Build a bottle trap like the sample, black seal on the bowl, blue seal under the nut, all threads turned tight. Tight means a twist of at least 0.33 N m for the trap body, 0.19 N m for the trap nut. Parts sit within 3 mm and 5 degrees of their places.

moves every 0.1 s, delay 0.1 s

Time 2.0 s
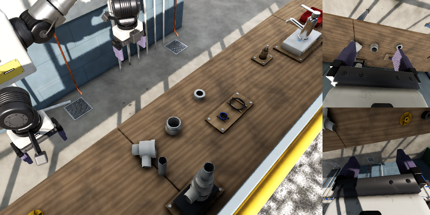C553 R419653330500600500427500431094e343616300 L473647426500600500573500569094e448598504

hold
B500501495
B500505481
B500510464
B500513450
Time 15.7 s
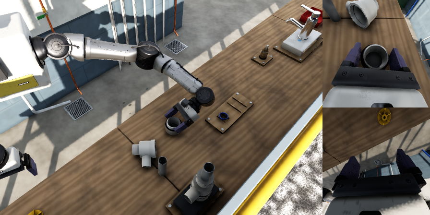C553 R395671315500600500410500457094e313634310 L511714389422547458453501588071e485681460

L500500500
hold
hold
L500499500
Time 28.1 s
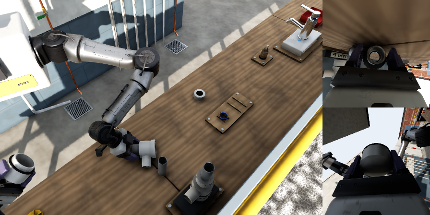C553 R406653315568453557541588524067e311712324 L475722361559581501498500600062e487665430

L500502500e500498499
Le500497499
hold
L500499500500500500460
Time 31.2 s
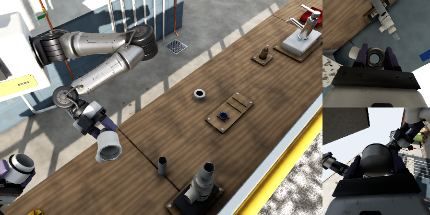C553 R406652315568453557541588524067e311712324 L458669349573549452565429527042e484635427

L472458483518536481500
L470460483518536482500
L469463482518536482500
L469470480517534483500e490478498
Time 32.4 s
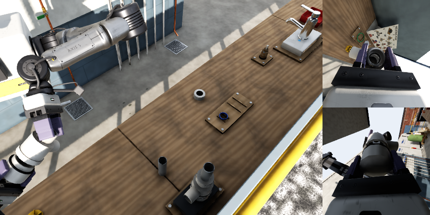C553 R406652315568453557541588524067e311712324 L428640330526557422495420440042e474614423

hold
hold
L499500499
L497502497
L495503495
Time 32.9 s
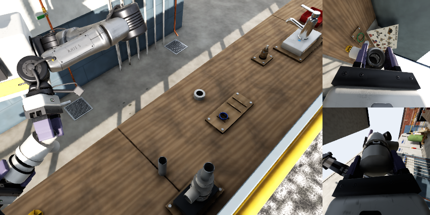C553 R406653315568453557541588524067e311712324 L428641330527557422495420440042e474614423

L494504495
L494503495
L495502496
L497501498
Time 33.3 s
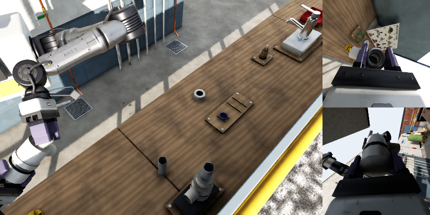C553 R405652315568453557541588524067e311713324 L425642327527557422495420440042e473614419

R501501500501499501500 L499501499500501500500
R501500501508495507500 L499500499497503497500
R501500501517488514500 L499499499492506494500
R501500501526481523500 L498499498488509491500
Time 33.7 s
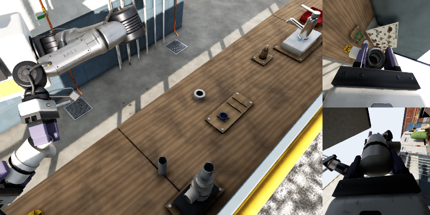C553 R405653315567453557533588534067e311712324 L425642327526553420491418443042e473614419

R501500501534476529500 L498498498485511488500
R501499501538474532500e486483486 L498497498484512487500
R501500502539473532500 L498497499484512486500
R501500501539473532500 L498497499484512486500
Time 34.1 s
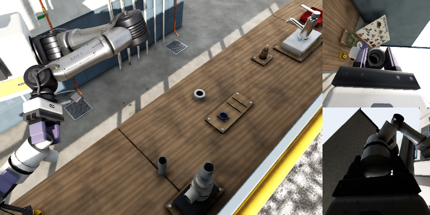C553 R405653315568453557478561576067e305707319 L425641327520529407468412465042e477619422

R501500501538473532500 L498498499483512487500e510519508
R501499501538473532500 L498498499483512487500
R501499501538474532500e489478488 L497497500484512487500
R501500501538474532500 L497498500484511487500
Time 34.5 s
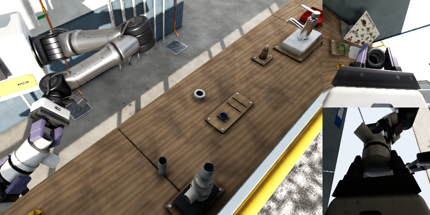C553 R405653315567453557432491573067e300699314 L424640326506502400446416495042e481628425

R501499501539474532500 L497497500483511486500
R501499501539474532500 L497497500483512486500
R501499501538474532500 L497498501484511487500
R501499500538474532500e494477492 L497498501484511487500
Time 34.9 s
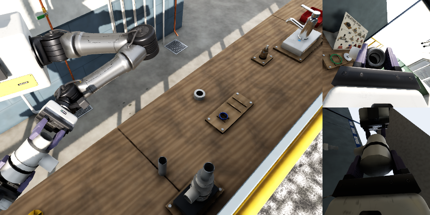C553 R405653316567453557434428519067e296690309 L423639327487478403432432525042e485639429

R501499500538474532500 L497498501483511486500
R501499500538474532500 L497498501483511486500e504522504
R501499500538474532500 L498498501484511486500
R501499500538475532500e498477495 L498498502484511486500
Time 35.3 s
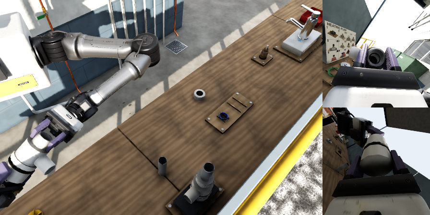C553 R405653316567453557481414452067e294680306 L422638327464460416426456552042e487650431

R501500499537475531500 L498499502484510487500
R500499499537474531500 L498499502483510487500
R500499499538474532500e501476497 L498499502483511486500e497495491
R500499499538474532500 L498499503483510486500
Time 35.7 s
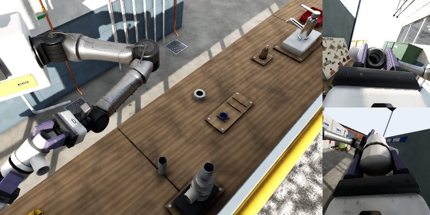C553 R406653316568453557541460418067e294671304 L421638328442451435431486571042e487656430

R500499499538474531500 L498499503483510486500
R500500499538474532500 L498500503483510486500
R500500499538474532500e504479499 L498501503483510486500
R500500499538474532500 L499501503483510486500
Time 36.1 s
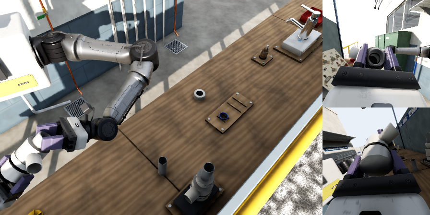C553 R406652316567453558574533441067e295661303 L420638329423452458445519581042e486652425

R500500499538474532500 L499500503484511486500
R500500499538474532500 L500501503484511486500
R500501499538474532500e506482501 L500501503484511487500
R499500499538474532500 L500501503484511487500
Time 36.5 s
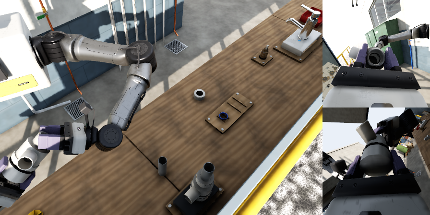C553 R406653316568453557555584504067e297653304 L419639330408463484466549580042e483648417

R499500499537474531500 L500501503484511487500
R499501499531478526500 L501501503486509490500e491487484
R499500499523484518500e504491502 L501500503490507493500
R499500499513491510500 L501499502494504496500e495490494
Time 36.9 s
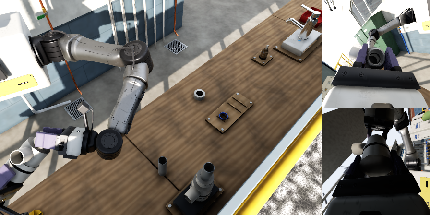C553 R406653316568454557506581558067e299647304 L419640331402479504488570571042e480642410

R498500498505497503500
hold
R498501499
R499501499500500499515
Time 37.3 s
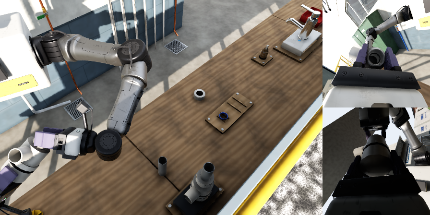C553 R406652316568454557498577564067e300644305 L419640331402482507492572568042e478640408

hold
hold
hold
hold
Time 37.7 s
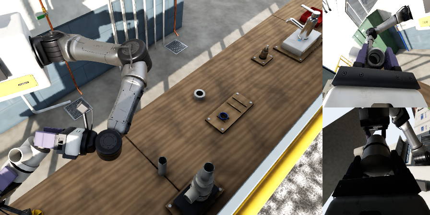C553 R406652315568454557498577564074e300644305 L419639331402482507492573568042e479640408

hold
R500500500499501499500 L500499500501500501500
R500500500493506493500 L500499499505497505500
R500500500484511486500 L500499498510493509500
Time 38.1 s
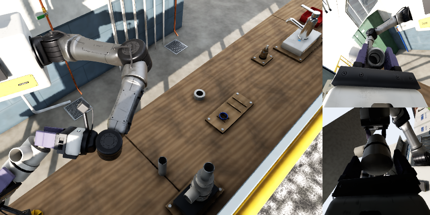C553 R406653315568453557501578563082e300645305 L420639331402481506490571570042e479640409

R500500501474518478500 L501498498517488515500
R500500501466524471500e495513498 L501496497522484519500
R500500501462526468500 L502497497525483521500
R500500500461527468500 L502498496525483522500
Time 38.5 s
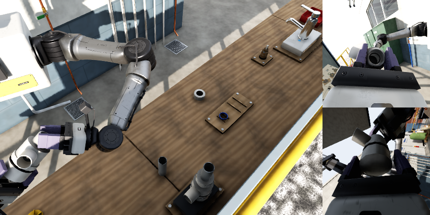C553 R406653316567453557545587519082e298650304 L420638330411460479461544581042e482644416

R500500499461527468500e495515499 L503499496525482522500
R499499500462526468500 L503499496525483521500
R500499500467523472500 L503500497521486518500
R500500500473519477500 L503500497517488515500
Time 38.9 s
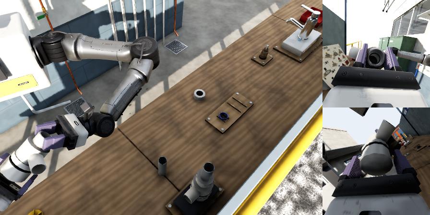C553 R406652315567453557574548453082e296657303 L421638328436450441434496575042e486651427

R500500500475517480500 L502500497516489513500e503519508
R500500500477516481500 L502500498515490513500
R500500500478515481500e498510501 L502501499514490513500
R500500500478515481500 L502500498514490513500
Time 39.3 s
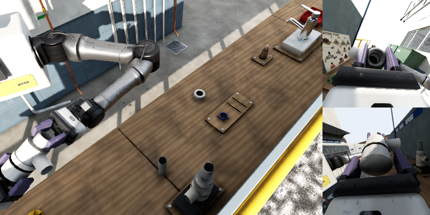C553 R406652315568453557566503424082e295663303 L422638328457456421427466559042e487658432

R500500500477516480500 L503500497515490513500
R500501500473519478500 L503502497518488515500
R500500500470521475500e500513501 L503502498520486517500
R500500500466523471500 L503503498523484519500
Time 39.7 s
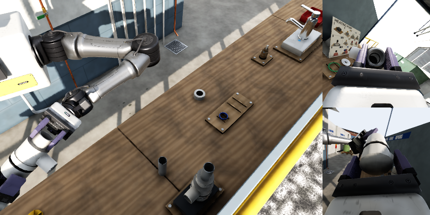C553 R406653316568453557537454419082e294669304 L423638327480471407429439534042e487650431

R500499500463526469500 L504504498525483521500
R500499500462527468500 L503504499526483522500e489462485
R500501500461527467500 L502505500526483522500e486462484
R500500500461527467500 L502505500526482521500e485465484
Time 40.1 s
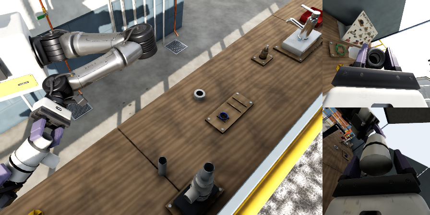C553 R406652316568453557477413456082e294677305 L424640327509506401449415491042e483635426

R500500500462527467500 L502505500525482522500e484470484
R500500500462527467500 L501504501525482522500
R501500500461527468500 L500504502526483522500
R501500500461527468500 L500504503526483522500
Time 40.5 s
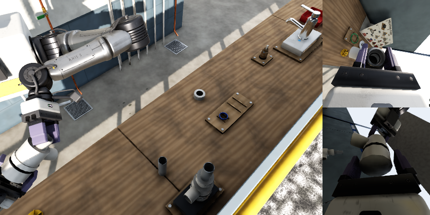C553 R406653316568453557431432525082e296688308 L425642327525548416486416448042e477622419

R500500500461526468500e508520509 L500504503525483522500
R500500500462526467500 L499504503525482521500
R500499500462527467500e510519510 L498503504525482521500
R500500500461527467500 L498503504525483522500
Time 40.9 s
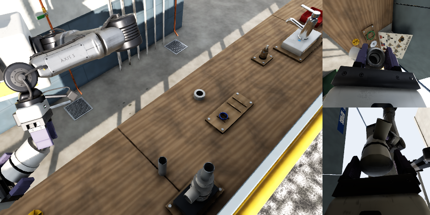C553 R406652316567453557435499576082e300697313 L425644328522583449527444422042e471616411

R500500500461527468500 L497503503525483522500e490497484
R501500500467523473500 L497502503521485518500
R500500501476517479460 L498500503516489513500e493498491
R500500501486509487460 L499501502509494508500
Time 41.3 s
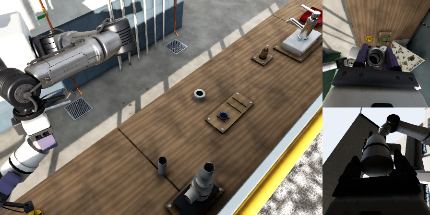C553 R406652316568453557479562576082e304705317 L424645330503599484557485419042e467615404

R500500500495503495460 L499499500503498503500
hold
R500500499500500501500 L500500500
R500500500500500501460
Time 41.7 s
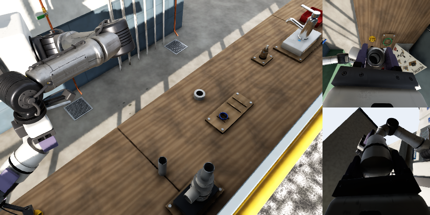C553 R406653316567453557488569571069e306707319 L423645330499599489561492421042e466615403

R500499500500500500490
R500500500500500500490
R500499499500500500490
hold
hold
R500500500
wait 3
